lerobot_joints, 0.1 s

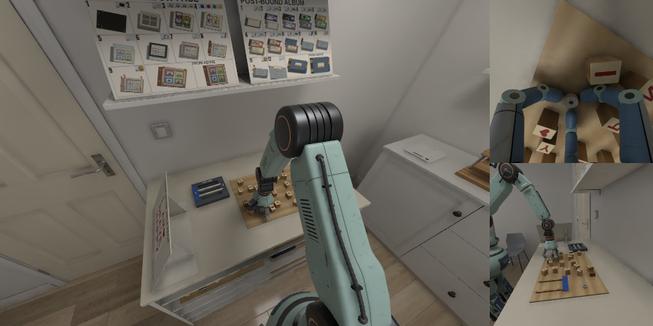R joints 10 38 113 2 24 -6, 440 -80 9, 0 0 -100, 100 -10 0, 30, tips 0 -23 133, 20 12 132, -20 12 132. Torso joints 311. Base. Camera 47 177 722, 70 -29 -65, -39 -92 0
{"j1.pos": 10.0, "j2.pos": 37.7, "j3.pos": 113.0, "j4.pos": 1.7, "j5.pos": 24.2, "j6.pos": -6.0, "grip.pos": 21, "thumb_x.pos": 0.0, "thumb_y.pos": -23.2, "thumb_z.pos": 132.7, "index_x.pos": 19.8, "index_y.pos": 11.7, "index_z.pos": 132.1, "middle_x.pos": -20.0, "middle_y.pos": 11.6, "middle_z.pos": 132.3, "t1.pos": 311.3, "forward.pos": 0.0, "left.pos": 0.0, "turn_left.pos": 0.0}

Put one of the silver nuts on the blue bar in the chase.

{"j1.pos": 10.0, "j2.pos": 37.6, "j3.pos": 113.1, "j4.pos": 1.8, "j5.pos": 24.1, "j6.pos": -6.0, "grip.pos": 15, "thumb_x.pos": 0.0, "thumb_y.pos": -18.2, "thumb_z.pos": 132.7, "index_x.pos": 15.8, "index_y.pos": 9.7, "index_z.pos": 132.1, "middle_x.pos": -16.0, "middle_y.pos": 9.6, "middle_z.pos": 132.3, "t1.pos": 311.3, "forward.pos": -0.1, "left.pos": 0.0, "turn_left.pos": 0.0}
